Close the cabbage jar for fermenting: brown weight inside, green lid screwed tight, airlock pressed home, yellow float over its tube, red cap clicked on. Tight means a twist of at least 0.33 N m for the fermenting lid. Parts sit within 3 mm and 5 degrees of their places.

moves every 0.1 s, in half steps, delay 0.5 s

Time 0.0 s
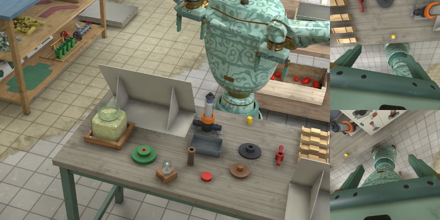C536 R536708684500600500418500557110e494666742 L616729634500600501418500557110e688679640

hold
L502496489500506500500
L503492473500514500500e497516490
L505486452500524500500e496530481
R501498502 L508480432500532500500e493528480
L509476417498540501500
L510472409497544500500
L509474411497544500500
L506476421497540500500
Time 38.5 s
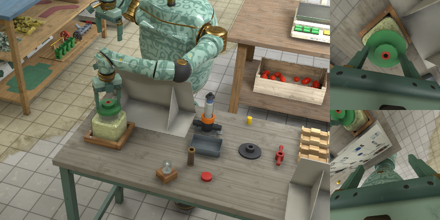C536 R448708675500600500421500562110e410666736 L451759617500600500591500542078e522714617

L501498502500390500500
L501498502503390500500
L500500500503388500500
L500500500502392499500
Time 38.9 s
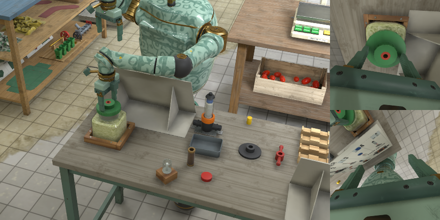C536 R448708675500600500421500562110e410666736 L451759618500600500538500592078e523708617

L501498502500390500500
L501498502500392500500
L501498502502400499500
L500498500502412499500
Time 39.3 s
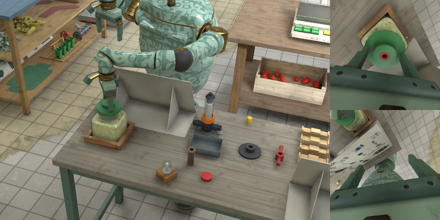C536 R448708675500600500421500562110e410666736 L451759618500600500456500590078e523701618

L500498500500430500500
L501498502500454500500
L501498502500478500500
L501500502
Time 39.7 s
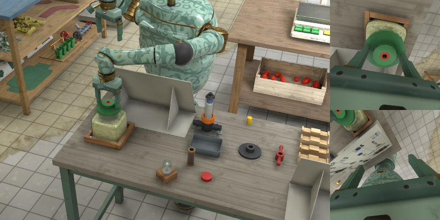C536 R448708675500600500421500562110e410666736 L451759618500600500404500528078e523695619

hold
L501498502500500500500
hold
L500498500500500500460
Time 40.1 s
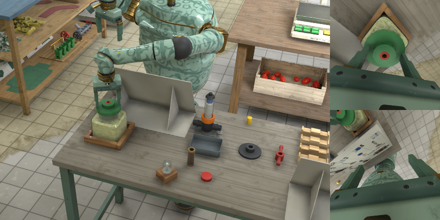C536 R448708675500600500421500562110e410666736 L451759618500600500403500475078e522691621

L500500500500500500460
L501500502500500500460
L500498500498500501490
L498498501498504501490
L498500501500518500490
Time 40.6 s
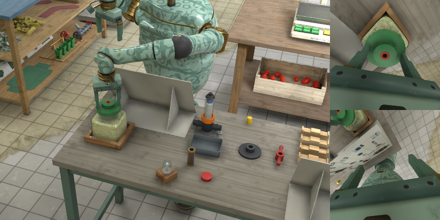C536 R448708675500600500421500562110e410666736 L451759618500600500404500472078e522691621

L500500500500536500500
L500500500500558503500
L501500502500578503500e506514491
L501500502500592503500
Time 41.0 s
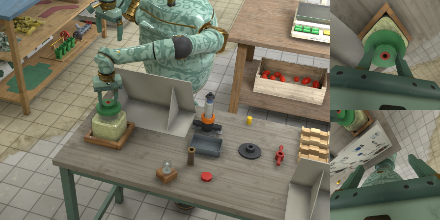C536 R448708675500600500421500562110e410666736 L451759618500600500404500472052e522691621

L500498500500596503500
L500498500500598503500
L500498500500600503500
L500498500500602503500
